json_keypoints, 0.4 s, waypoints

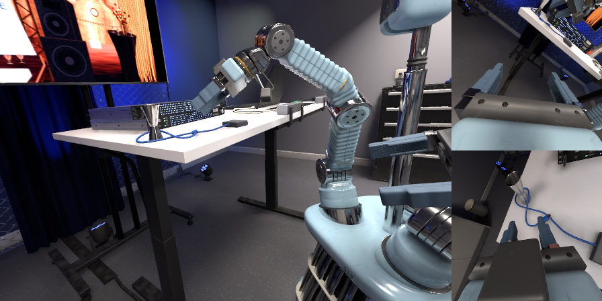R 596 24 1003, 80 -11 -59, -30 -93 -23, 45. L 334 279 893, 74 -62 -26, -52 -77 37, 94. Camera 614 537 1024, -13 -96 -26, -98 16 -8
{"right": {"points": [500.0, 36.8, 1073.8, 605.9, 53.7, 1010.9, 586.7, -6.3, 995.8]}, "left": {"points": [245.4, 352.8, 923.9, 305.0, 234.5, 913.5, 363.8, 322.7, 871.6]}}

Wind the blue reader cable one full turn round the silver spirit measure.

{"right": {"points": [458.2, 2.2, 1104.9, 551.9, 42.9, 1028.6, 543.0, -42.1, 1020.7]}, "left": {"points": [245.7, 352.7, 923.9, 305.3, 234.4, 913.3, 364.1, 322.8, 871.6]}}
